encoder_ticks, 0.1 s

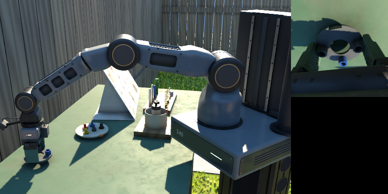R joints 29 71 51 1 57 -4, 603 -289 40, 1 -1 -100, -43 -90 0, 84. Torso joints 565. Base. Camera 759 678 561, -49 -80 -34, -85 52 0
2381,2861,2625,2056,2698,2004,84,565,0,0,2048

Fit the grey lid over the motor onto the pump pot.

2395,2759,2757,2060,2672,2140,74,565,0,0,2048
